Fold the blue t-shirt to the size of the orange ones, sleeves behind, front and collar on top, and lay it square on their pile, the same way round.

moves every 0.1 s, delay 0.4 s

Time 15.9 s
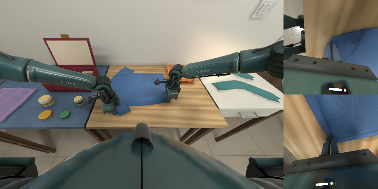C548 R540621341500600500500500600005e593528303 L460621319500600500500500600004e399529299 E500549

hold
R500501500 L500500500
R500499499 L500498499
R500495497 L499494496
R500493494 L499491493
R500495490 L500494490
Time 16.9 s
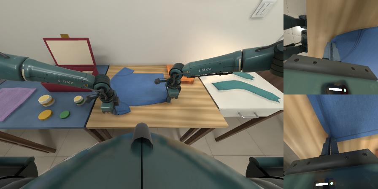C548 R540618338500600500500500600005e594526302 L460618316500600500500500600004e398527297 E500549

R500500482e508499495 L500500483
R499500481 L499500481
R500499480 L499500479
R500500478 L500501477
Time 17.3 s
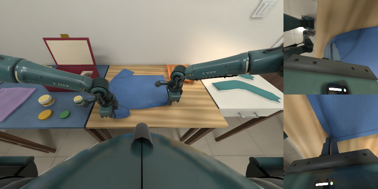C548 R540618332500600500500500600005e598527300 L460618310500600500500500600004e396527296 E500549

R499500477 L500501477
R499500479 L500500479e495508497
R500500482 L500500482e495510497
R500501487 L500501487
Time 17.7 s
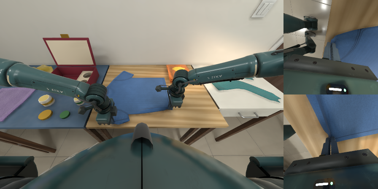C548 R540618323500600500500500600005e601526298 L460618301500600500500500600004e395527295 E500549

R500500492 L500500492
R500500496
R500500499
hold
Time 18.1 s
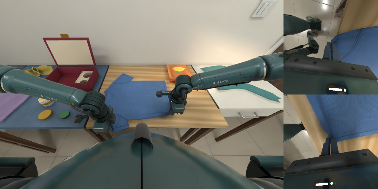C548 R540618314500600499500501600005e603525296 L460618293501600500500500600004e393530294 E500549

hold
hold
hold
L500499500
L500498500
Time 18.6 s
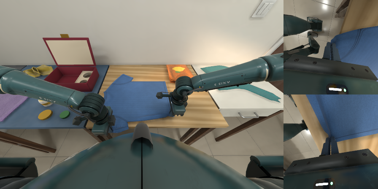C548 R540618314500600499500501600005e603525296 L460618292500600500500500600004e393530294 E500549

R500499500 L500495500499500501500
R500498500499500500500 L500492500
R500497501498500500500 L500489502498500500500
R500496501497501500500 L499487503
R500495501497501500500 L500485505497500500500
R500495502496500500500 L500483507497500500500
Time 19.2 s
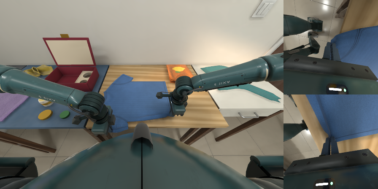C548 R540617314500600499500501600005e603525296 L460615292500600499500501600004e393529293 E500549

R500495504496500500500 L500481511497500500500
R500495505496500500500 L500479515496500500500
R500495505495500500500 L501480519495500500500
R501496506495500500500 L501482522496500500500e504490501
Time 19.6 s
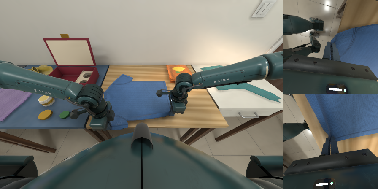C548 R540615314500600494501506600005e603525296 L460609294500600495500505600004e392525292 E500549

R500496508495500500500 L501484524496500500500e506491503
R500496508495500500500 L500486526496500500500
R500497508495500500500 L500488528496500500500
R501497508495500500500 L500491530497500500500
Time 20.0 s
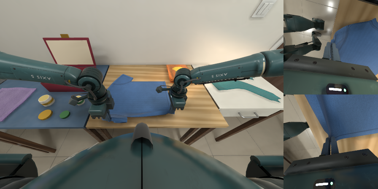C548 R540613317500599487501513599005e602525297 L460600302500599489500511599004e392521291 E500549

R500498509496500500500 L500494530497500500500
R500499510496500500500 L501496531496500500500
R500500510495500500500 L501499532496500499500
R501500510495500500500 L501502532496500499500
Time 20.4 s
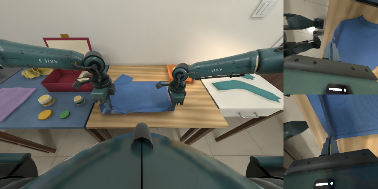C548 R540611321500598479500521598005e600526298 L460595315500599483500517599004e395520294 E500549

R500501509495500500500 L500505532497500500500e519505513
R500501509495500500500 L500507531497500500500e520506513
R501502508496500500500 L500510529497500500500e521511514
R500503508496500500500 L501513527496500500500e522513513
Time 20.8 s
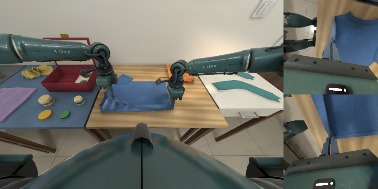C548 R540611325500596472500528596005e597528300 L461595330501597476500524597004e402522299 E500549

R500504507495500500500 L501515525496500500500
R500505507495500500500 L500517523497500500500
R500505505495500500500 L500519519497500500500
R500504505496500500500 L500520517497500500500
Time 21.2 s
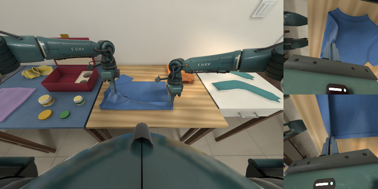C548 R540612329500594466500534594005e593530303 L461599342500596471500529596004e411527305 E500549

R500505504496500500500 L500519513497500500500
R500505503496500500500 L500518509498500500500
R500504501497500500500 L500516506498500500500
R500503501498500500500 L500514504498500500500
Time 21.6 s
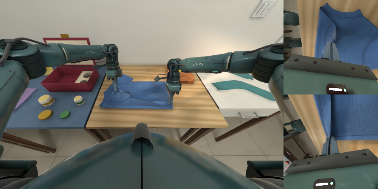C548 R540614331500591459500541591005e589534305 L461607350500594466500534594004e421535309 E500549

R501503501498500500500 L501511502
R500502500498500500500 L500508501499500501500
R500501500 L500506500
R500501500 L500504500
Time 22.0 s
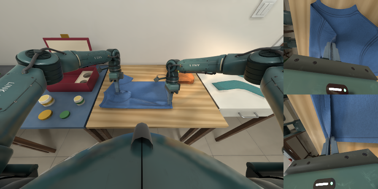C548 R540616332500589455500545589005e587536306 L461614353500593462500538593004e428541311 E500549

hold
hold
R500500500499500500500
hold
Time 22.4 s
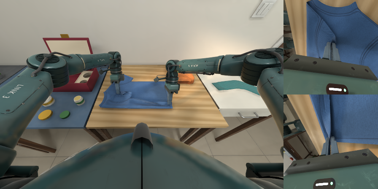C548 R540617332500588453500547588005e586537306 L461617354499592461500539592004e430543311 E500549

hold
hold
R500500499 L500500498
R500501499 L500501496
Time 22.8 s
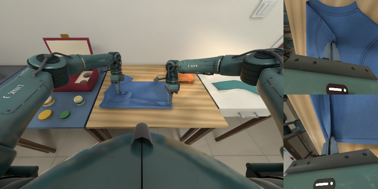C548 R540617332500588453500547588005e586537307 L461617354499592461500539592004e430543311 E500549

R500501498 L499502495
R500501498 L499502495
R501501498 L500501495
R501501498500500500509 L500501496499500500510
R500500500 L500500498
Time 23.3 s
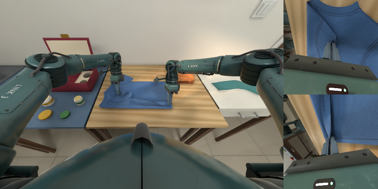C548 R540617332500588453500547588005e586537306 L460617352499592461500539592004e428543311 E500549

R499498502500500500512 L500499500500500499514
R499497502 L500498501
R500498502500500500507 L500498502500500500507
R500498502 L500498502
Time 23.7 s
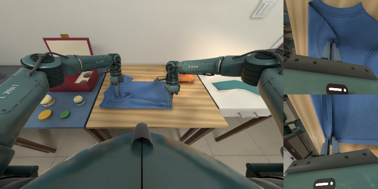C548 R540617331500588453500547588014e586537306 L460618351500592461500539592014e427543310 E500549

R500498502500500500508 L500498502500500500507
R500498503 L500498502
R500498502
R500499501
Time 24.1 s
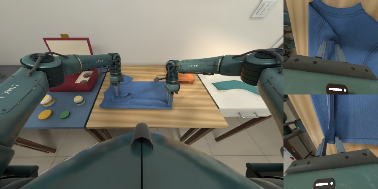C548 R540616332500588453500547588028e586537306 L460617351500592461500539592029e427542310 E500549

L500500501
hold
L500500500
hold
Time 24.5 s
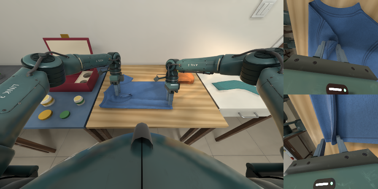C548 R540615333500588453500547588036e585537307 L460616352500592461500539592036e427542310 E500549

hold
hold
hold
hold
R500500501501500500500
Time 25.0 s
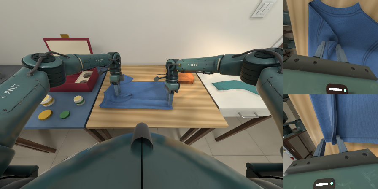C548 R540615333500588453500547588036e585537307 L460616352500592461500539592036e427542310 E500549

R500500501502500500500 L500500500502500500500
R500500501504500500500 L501501501504500500500
R500500502505500500500 L500501501505500500500
R500500505507500500500e504491498 L501501503507500500500
R501500507508500500500 L501501505509500500500
R500500508509500500500 L500502506510500500500
R500501508510500500500 L501502508510500500500
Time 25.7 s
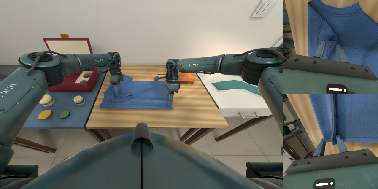C548 R540616334500590457500543590036e587536306 L461617352500594466500534594036e425541310 E500549

R500500510510500500500 L500501510510500500500
R500500511510500500500 L500501511509500500500
R500500514510500499500 L500501516508500500500
R500499515510500499500 L500501522508500500500
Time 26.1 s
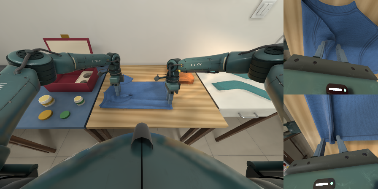C548 R540616337500595470500530595036e589533305 L461618355500598479500521598036e420538309 E500549

R500499517510500500500 L500502525508500500500
R501499517510500500500 L500501524507500500500
R500499517509500500500 L500498520505500500500
R500497516508500500500 L499494516
